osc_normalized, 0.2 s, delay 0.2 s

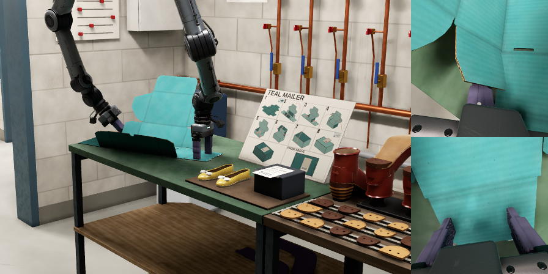R 270 -194 815, 0 0 -100, 96 29 0, 82. L 240 268 831, 45 -50 -74, -89 -28 -35, 0. Base. Camera -1323 -1802 1405, 69 69 -23, 71 -71 1

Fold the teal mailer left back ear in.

[0.000, 0.000, 0.000, 0.000, 0.000, 0.000, -0.75, -0.069, -0.164, 0.088, 0.000, 0.000, 0.000, 1.00, 0.000, 0.000, 0.000]
